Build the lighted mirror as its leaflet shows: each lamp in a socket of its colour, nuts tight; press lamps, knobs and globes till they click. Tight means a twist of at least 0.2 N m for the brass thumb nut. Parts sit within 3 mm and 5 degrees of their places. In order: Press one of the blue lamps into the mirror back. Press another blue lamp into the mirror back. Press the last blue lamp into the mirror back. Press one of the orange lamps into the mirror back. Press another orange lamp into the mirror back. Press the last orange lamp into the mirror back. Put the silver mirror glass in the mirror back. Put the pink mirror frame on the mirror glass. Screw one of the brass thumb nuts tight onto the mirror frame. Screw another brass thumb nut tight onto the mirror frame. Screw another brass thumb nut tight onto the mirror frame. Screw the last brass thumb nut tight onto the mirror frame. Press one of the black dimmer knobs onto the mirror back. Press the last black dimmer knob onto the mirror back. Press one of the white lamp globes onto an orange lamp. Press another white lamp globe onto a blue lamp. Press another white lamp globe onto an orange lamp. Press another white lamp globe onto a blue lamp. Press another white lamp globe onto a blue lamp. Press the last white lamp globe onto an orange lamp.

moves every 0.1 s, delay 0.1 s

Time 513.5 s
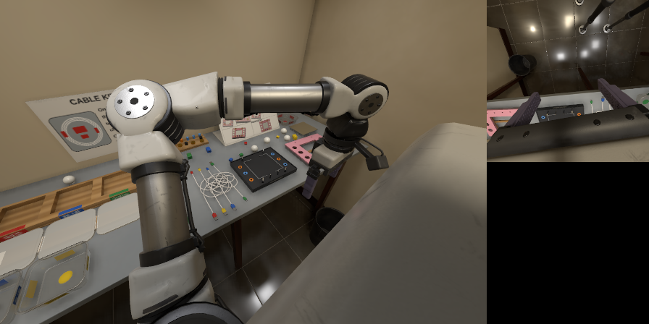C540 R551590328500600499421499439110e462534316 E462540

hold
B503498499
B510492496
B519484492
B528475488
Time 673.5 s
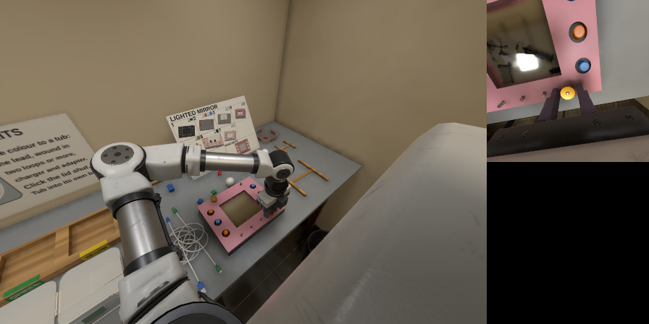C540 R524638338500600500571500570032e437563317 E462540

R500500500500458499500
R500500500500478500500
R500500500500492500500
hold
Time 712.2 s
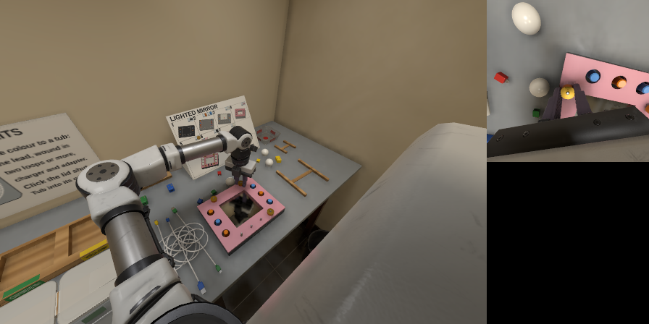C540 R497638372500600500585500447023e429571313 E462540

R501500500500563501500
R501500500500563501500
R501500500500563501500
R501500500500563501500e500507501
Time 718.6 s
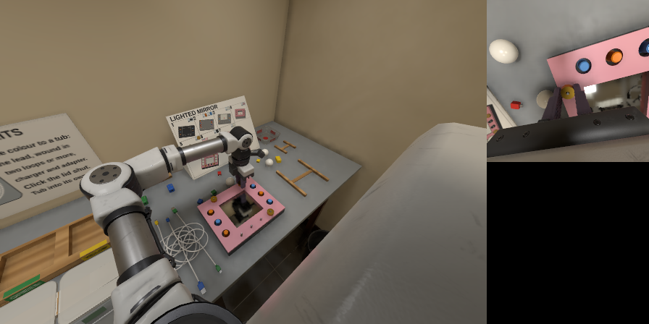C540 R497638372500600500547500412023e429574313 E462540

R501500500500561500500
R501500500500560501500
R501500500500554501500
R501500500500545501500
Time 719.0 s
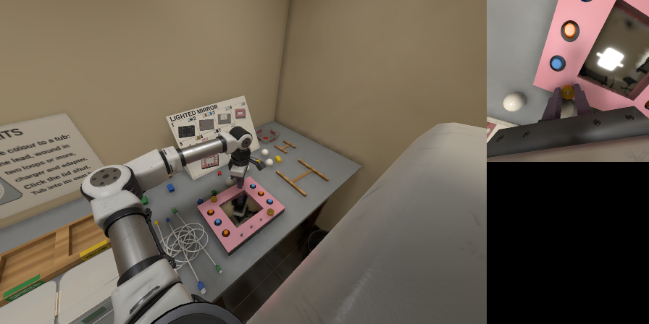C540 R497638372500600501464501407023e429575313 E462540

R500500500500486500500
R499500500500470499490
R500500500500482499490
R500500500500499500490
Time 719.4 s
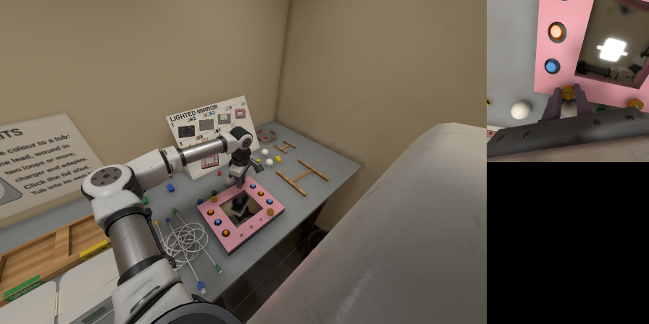C540 R497638372500600500458500409024e429575313 E462540

hold
R500500500500500500515
R500500500500500500511
hold
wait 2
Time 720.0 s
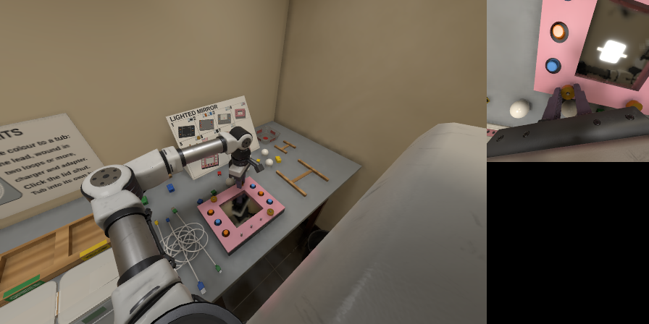C540 R498638372500600500458500409023e429575313 E462540

hold
R499498500
R499492500
R496486500500498500500
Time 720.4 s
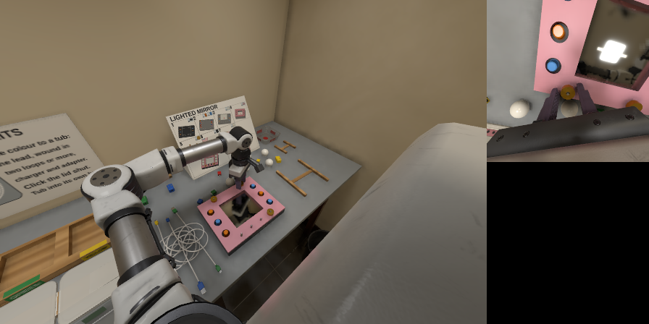C540 R497638372500600500458500409034e429575313 E462540

R489483500500495500500
R476485499500490500500
R461492499500484500500
R449497499500479500500
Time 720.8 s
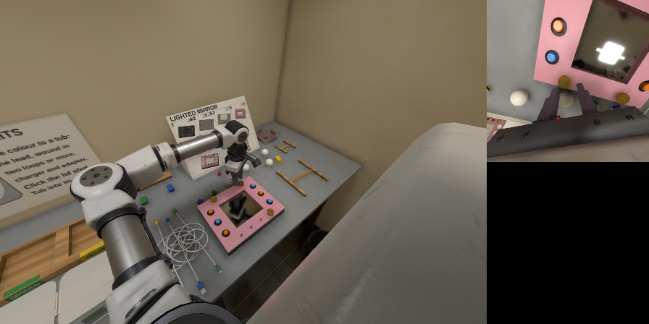C540 R493632372500600500465500406034e426572310 E462540

R442500498500476500500
R439500497500475500500
R438500498500475500500
R438500498500475500500
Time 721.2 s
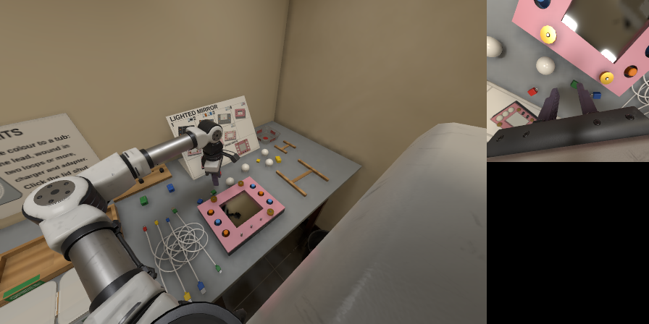C540 R470632372500600501497501400034e416571298 E462540

R438500498500474500500
R438500497500474500500
R438500498500474501500
R438500498500475501500
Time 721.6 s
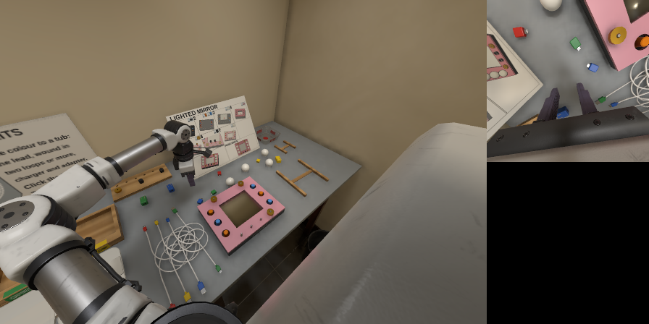C540 R444631371500600501533500406034e409571287 E462540

R439500498500475500500
R438500497500475500500
R438500497500474500500
R438500498500474501500
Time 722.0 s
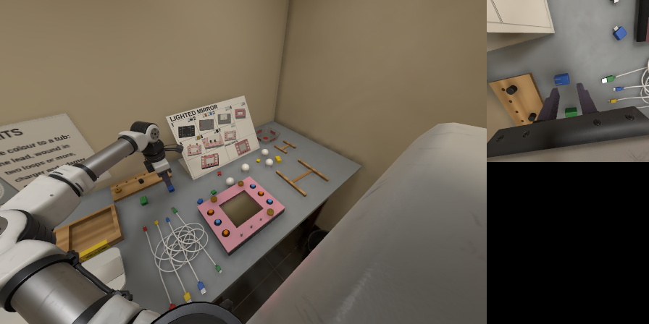C540 R419631370500600500565500424034e406571280 E462540

R439500498500475501500
R439500498500475501500
R438500497500475500500
R441500498500475500500
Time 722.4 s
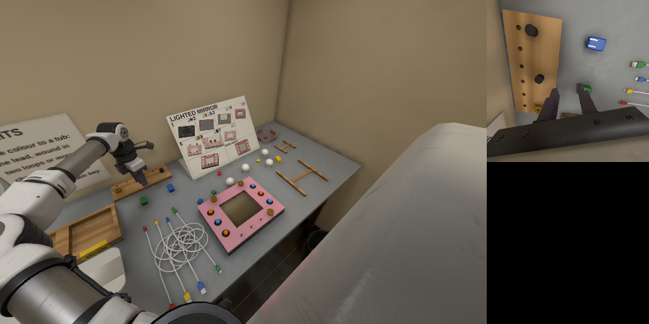C540 R393631369500600500588500452034e406572280 E462540

R448500499501478501500
R458502499501483501500
R472508499500489501500
R485512500500494501500
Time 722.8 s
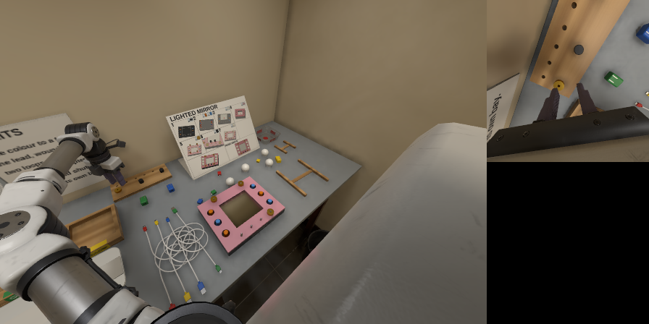C540 R371632369500600500598500482034e408574286 E462540

R494512501500497501500
R498508501
hold
R501502501
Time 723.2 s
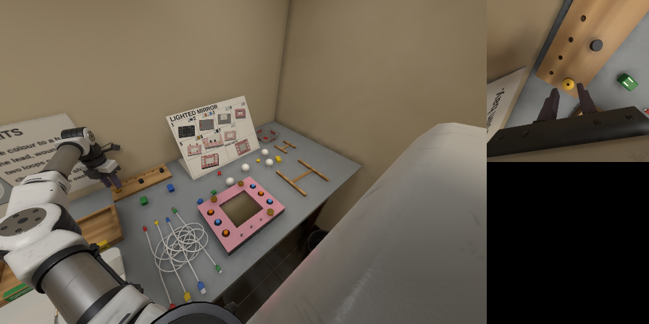C540 R367636369500600500599500488034e409577288 E462540

hold
hold
R500506500500501500500
R500512500
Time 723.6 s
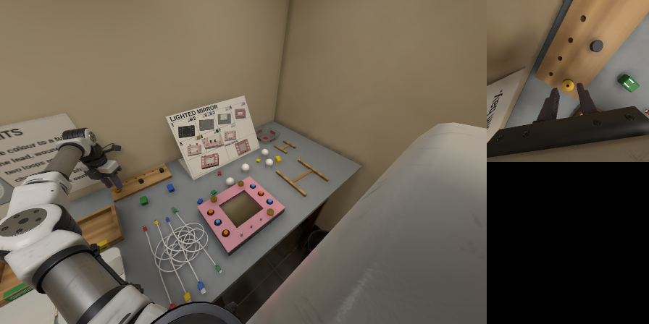C540 R367637369500600500599500488034e409577288 E462540

R500516500
R500515500500500500482
R500510500
R500505500
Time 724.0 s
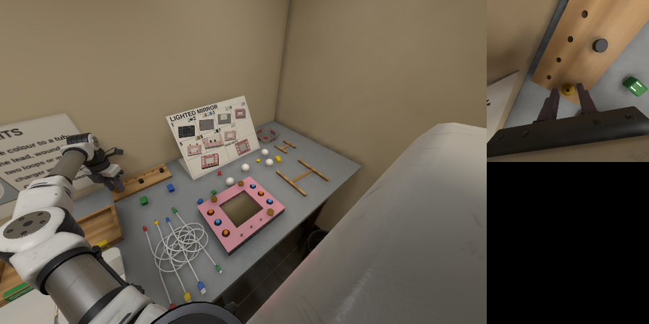C540 R367642369500600500599500487034e409580288 E462540

hold
hold
hold
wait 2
R500493500
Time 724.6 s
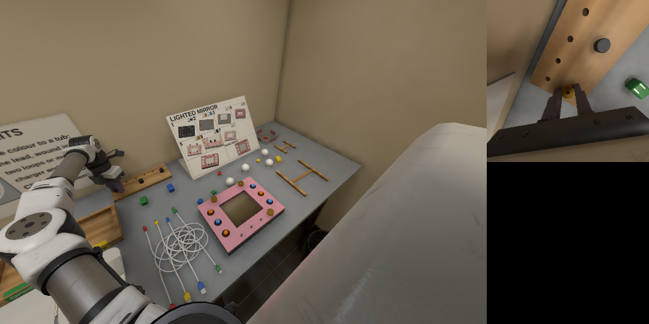C540 R367643369500600500599500487025e409580288 E462540

R500485500
R502475499
R505471498500498500500
R516475494500495500500
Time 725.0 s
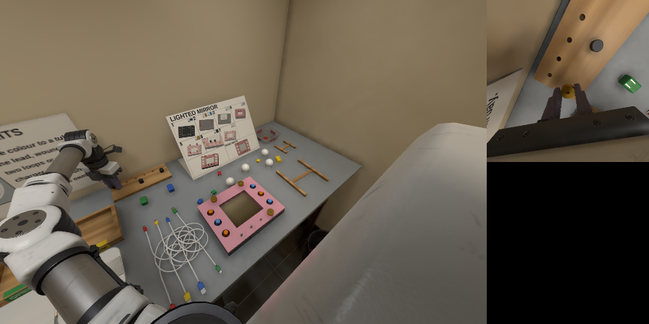C540 R368636368499600500599501488025e409578288 E462540

R528485489500491499500
R542493483500486499500
R552497480500483499500e487492462
R558499478500481500500e490492465
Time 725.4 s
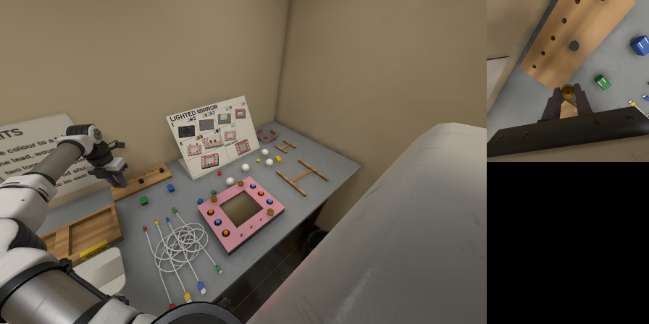C540 R381630363499600500600501503025e405572278 E462540

R559500478500481499500e493492470
R559500477500481499500e495492475
R559499478500481499500e497491479
R559499477500480499500e499490484
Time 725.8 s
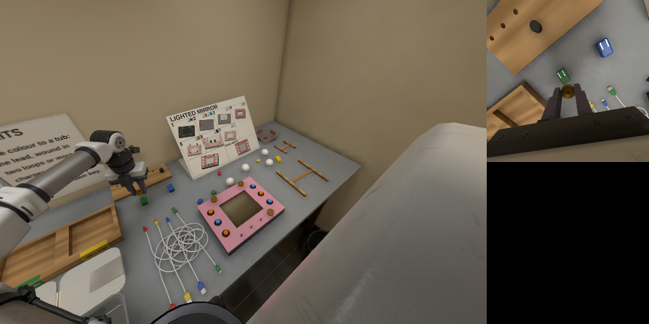C540 R405630354499600501596501529025e402568264 E462540

R559500477499480499500e501487488
R559499478500481499500e502487493
R559500478500481499500
R559499478500480499500
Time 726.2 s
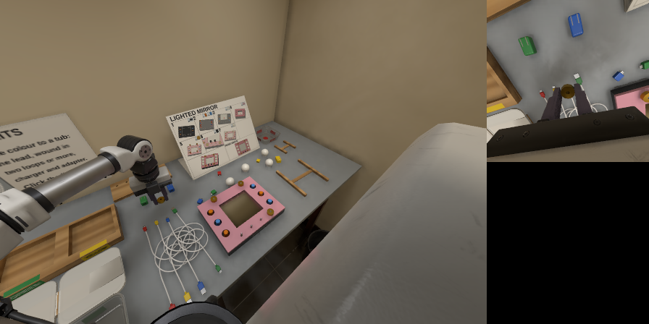C540 R429630344499600500584501554025e402563259 E462540

R560500477500480499500
R560499478500481499500
R560499478500481499500
R559499478500481499500e505494517
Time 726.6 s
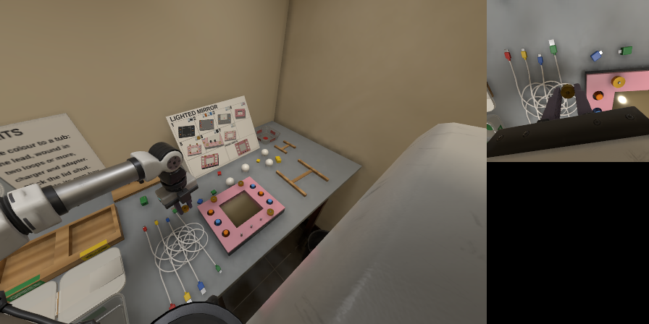C540 R453630335499600500566501575025e403557260 E462540

R560500477500481499500e503506523
R559500477500481499500e506503529
R559499478500481499500
R556499479500482499500e515496539
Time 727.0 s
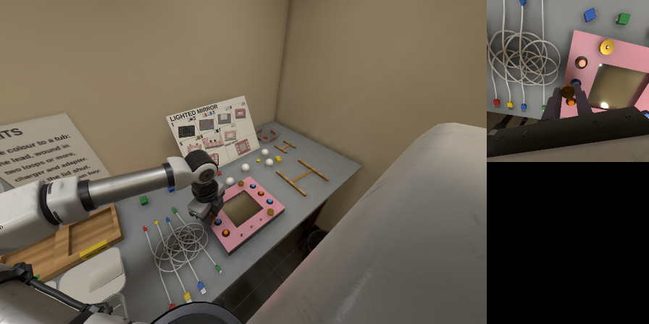C540 R477629325499600500543500590025e406556269 E462540

R552499480500483499500e515506541
R541501485499487499500e514504535
R528502489499491499500e513498524
R515504494500495499500e508499513
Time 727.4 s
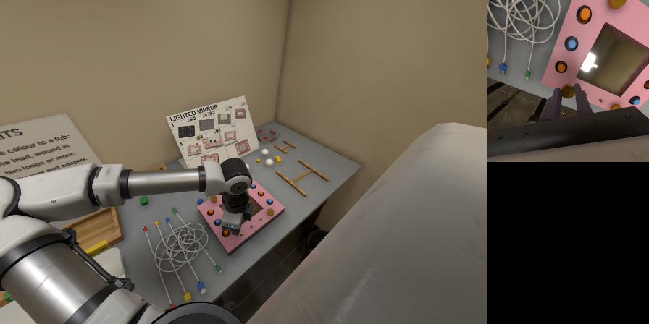C540 R496629318499600500523500597025e412555285 E462540

R506506498
R501505500
hold
hold
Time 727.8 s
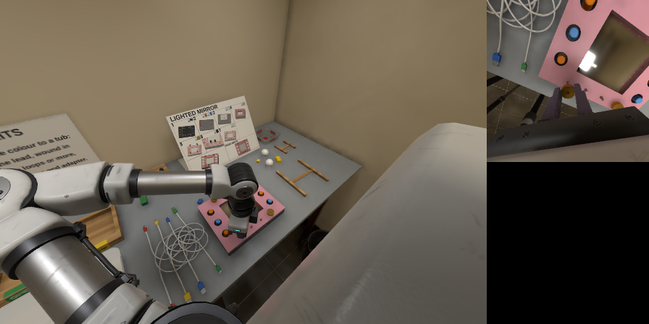C540 R498631317500600500520500598025e414556288 E462540

R499505501
R499511502
R499513502
R500511501
R500509500
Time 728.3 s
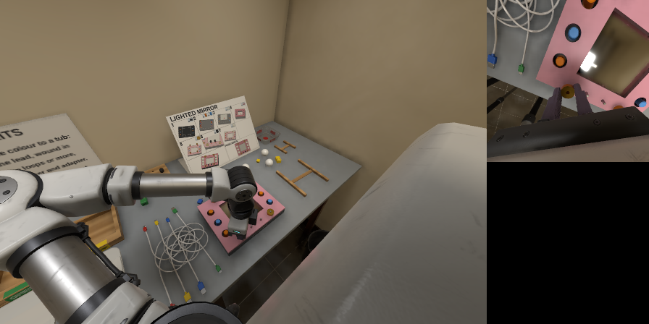C540 R498635317500600500520500598025e414557289 E462540

R500507500
hold
R499503500
hold
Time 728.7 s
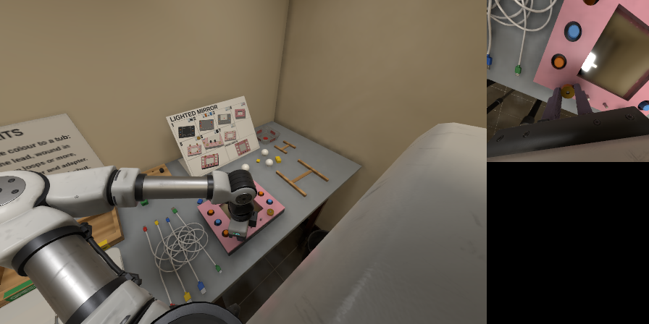C540 R498637317500600500520500598025e414558290 E462540

hold
R499502500500519501500
R499501500500539501500
R499501500500554501500
R499501500500559501500e497515502
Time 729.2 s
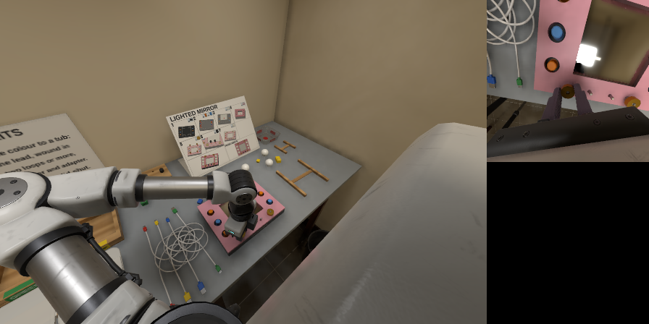C540 R498637317500600500552500585025e414559290 E462540

R499501500500562501500
R499501500499563501500
R499501500499563501500
R499501500500563500500
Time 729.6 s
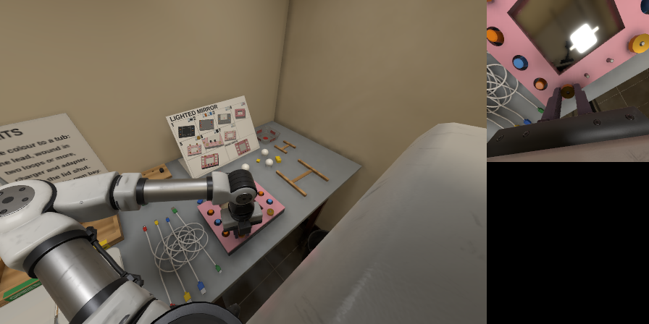C540 R498637317500600500599500514025e413564291 E462540

R499501500500563500500
R499501500500563501500e499512502
R500501500500563501500
R500501500500563501500
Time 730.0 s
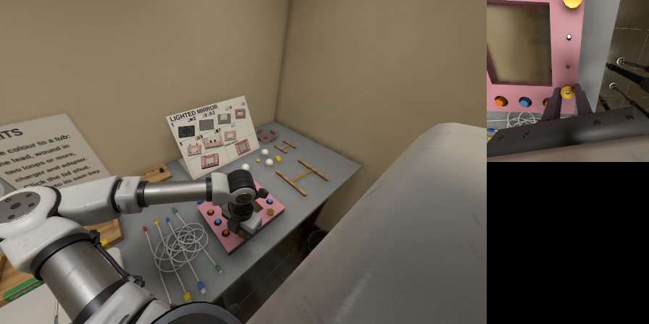C540 R498637317500600500573500432025e412568291 E462540

R499501500500564500500
R499501500500564500500e499512500
R499501500500563501500
R500501500500563501500
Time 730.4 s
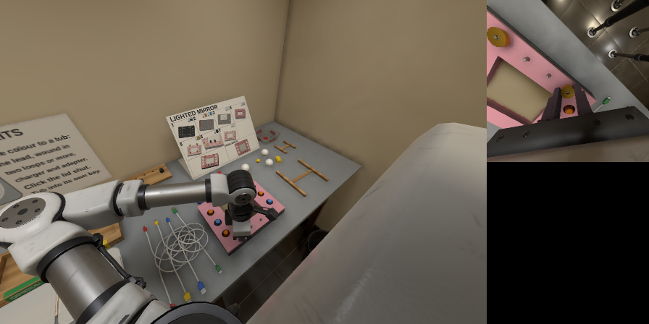C540 R498638317500600500492500400025e411573292 E462540

R500501499500563501500e501510502
R500501499499563501500
R499501499499562501500
R499501499499562500500
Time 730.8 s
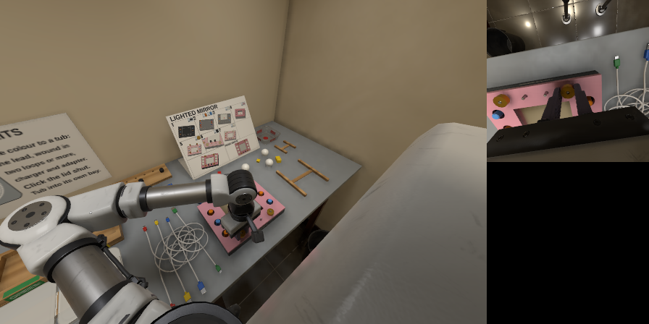C540 R498637317500600500417500444025e411576292 E462540

R499501499500563500500
R500501499500563501500e499508501
R500501499500563501500
R499501499499561501500
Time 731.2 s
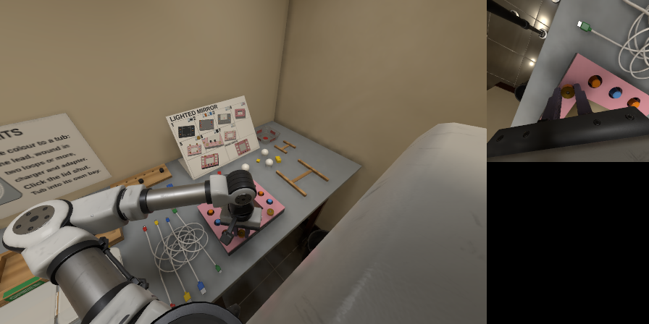C540 R498637317500600501404500528025e411579292 E462540

R499500499499550501500
R499501499500536501515
R499501499500516500507
R499500499500497500500
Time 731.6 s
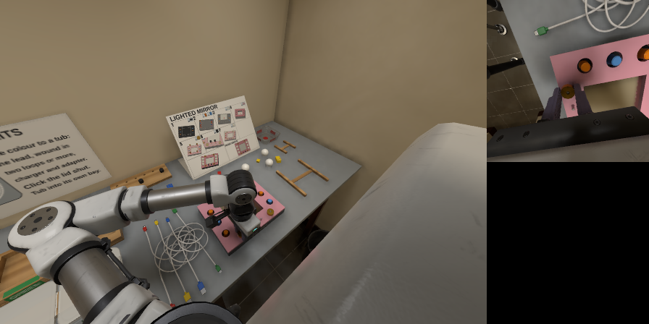C540 R498637317500600500440500580025e411581292 E462540

R499500499500471500500e501500500
R500500500500450500500
R500500500500440500500
R500500500500438500500
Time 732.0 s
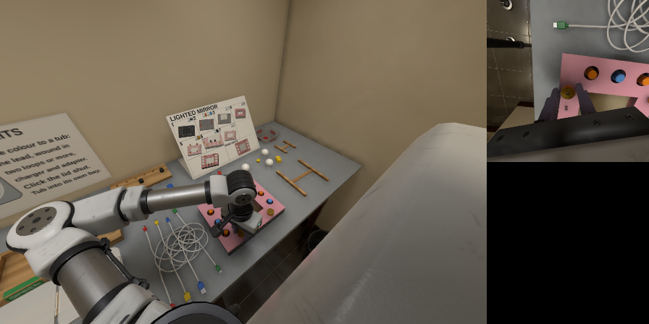C540 R498637317500600500410500543032e411580292 E462540

R500500500500437500500
R500500500500437499500
R500500500500438499500e500497499
R500500500500438499500
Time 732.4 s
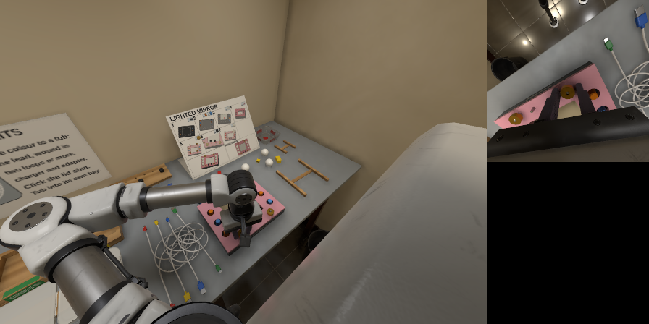C540 R498637317500600500410500457032e411577292 E462540

R500500500500438500500
R500500500500438500500
R500500500500438500500
R500500500500437499500
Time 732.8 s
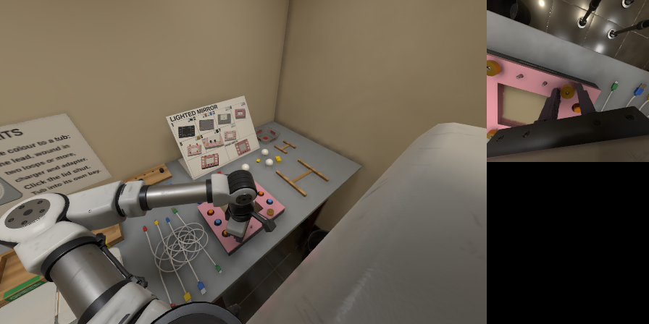C540 R498637317499600500476500403032e412574292 E462540

R500500500501437499500
R500500500501438500500
R500500500500438500500
R500500500500438499500e502493499
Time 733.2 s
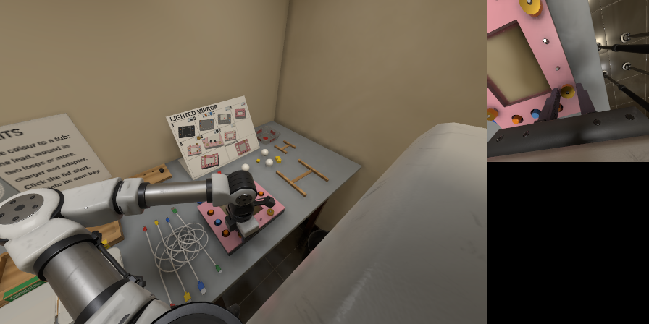C540 R498637317499600500560501420032e412570292 E462540

R500500500500438499500
R500500500500438500500
R500500500500437500500
R500500500500437500500e501492499
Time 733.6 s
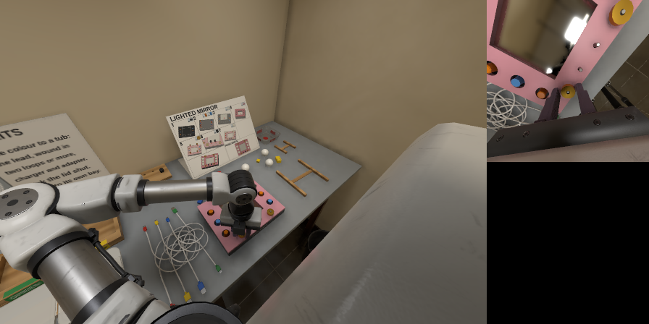C540 R498637317499600500600501497032e413566291 E462540

R499500500500438500500
R500500501501438500500
R500500500501438500500
R500500500500441499486
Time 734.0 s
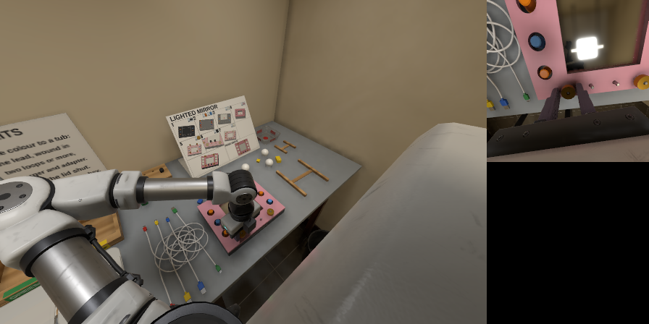C540 R498637317499600500565500576032e413562291 E462540

R500500500500458499500
R500500500500478500500
R501500500500492500500
hold
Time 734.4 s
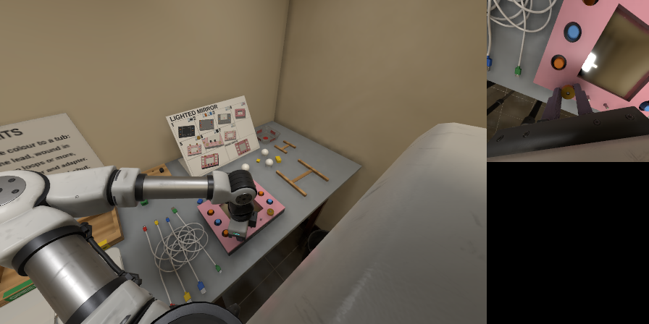C540 R498637317500600500520500598025e414558290 E462540

hold
hold
R500500500500501500490
hold
hold
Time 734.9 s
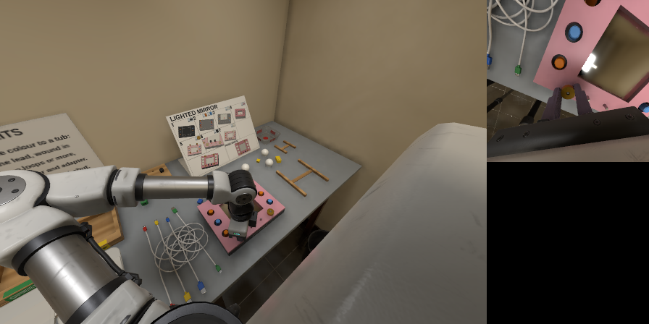C540 R498637317500600500519500598025e414558290 E462540

R500500500500519500500
R500500500500540500500e497512501
R500500499500554500500
R500500499500559501500
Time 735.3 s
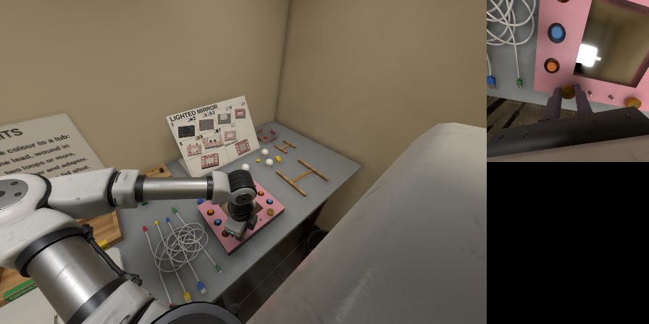C540 R498637317500600500553500585025e414560290 E462540

R500500499500562501500
R500500499499562501500
R500500499499562501500e498515503
R500500499499563501500
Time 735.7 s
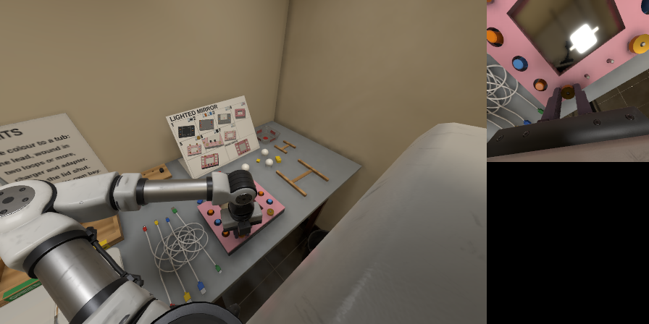C540 R498637317500600500599500514025e413564291 E462540

R500500499500563500500
R499500499500563500500
R499500499500563501500
R499500499499562501500
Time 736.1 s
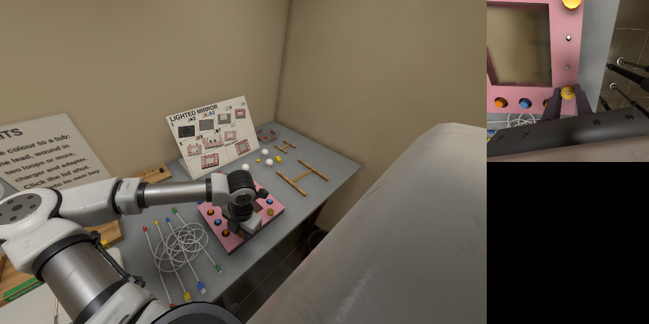C540 R498637317500600500572500431025e412570291 E462540

R499500499500562501500
R499500499500563501500e499510501
R499500499500563501500
R499500500500563501500
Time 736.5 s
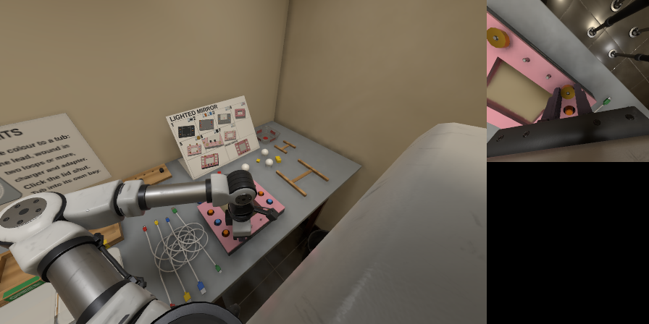C540 R498637317500600500492500400025e411573292 E462540

R499500500500562501500
R499500500500562501500
R499500500500563501500e499510501
R499500500500563501500
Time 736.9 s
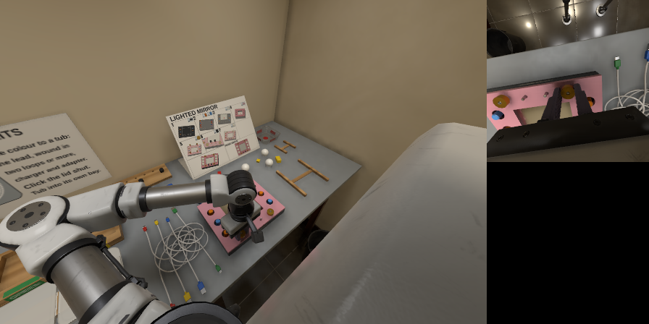C540 R498637317500600500417500444025e411576292 E462540

R499500500500563501500
R499500500500562501500
R499500500500562501500
R499500500500561501500e500507501
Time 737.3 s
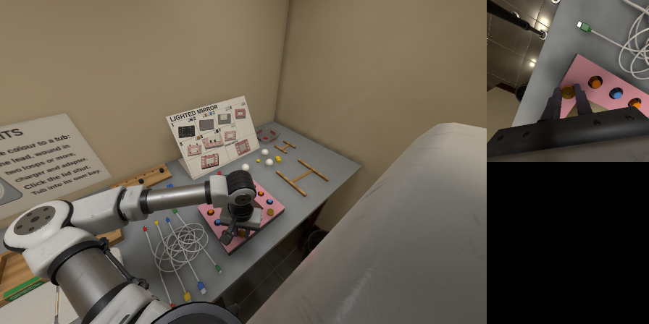C540 R498638317500600500404500529025e411579292 E462540

R500500500500550501500
R500500500500536501514
R500500500500516501507
R500500500501497500500
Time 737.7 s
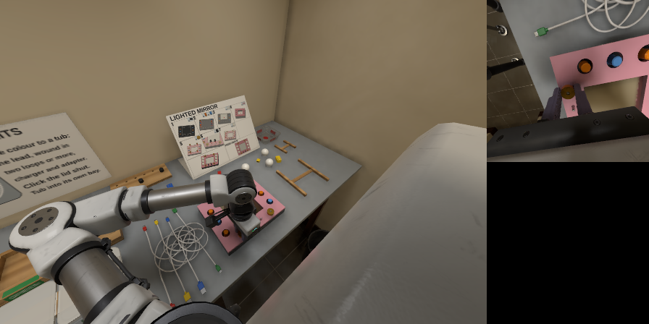C540 R498637317500600500440500580025e411581293 E462540

R500500500501471500500
R500500500500450500500
R500500500500440500500
R500500500500438500500e500495500
